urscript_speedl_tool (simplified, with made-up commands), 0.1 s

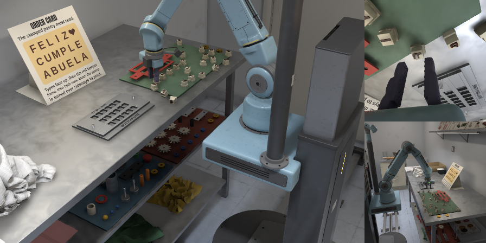R -110 827 1572, 0 100 0, 59 0 -81, 27. Base. Camera 1739, -1 55 84, 100 1 0

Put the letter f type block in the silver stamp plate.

speedl(in_tool([0.000, -0.001, 0.030, 0.00, 0.00, 0.00]), a=5)
rq_move(158)
set_base([0.000, 0.000, 0.00])
